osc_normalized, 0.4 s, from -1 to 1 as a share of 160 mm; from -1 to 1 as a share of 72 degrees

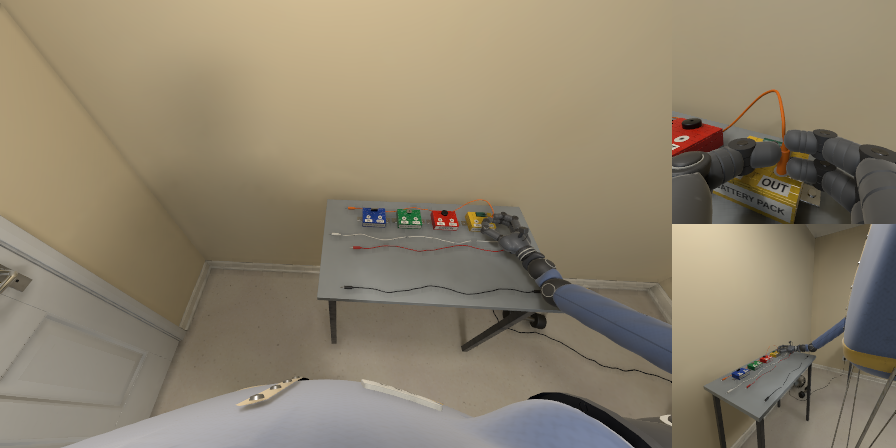R 835 -585 59, 94 31 -13, 31 -95 3, 3, tips 0 -14 158, 15 9 158, -15 13 160. Base. Camera 128 -4 900, 60 4 -80, 6 -100 -1

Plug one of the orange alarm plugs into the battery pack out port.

[0.000, 0.000, 0.000, 0.000, 0.000, 0.000, 0.71, 0.000, -0.010, -0.012, 0.000, 0.011, -0.001, 0.000, 0.008, -0.004, 0.000, 0.000, 0.000]
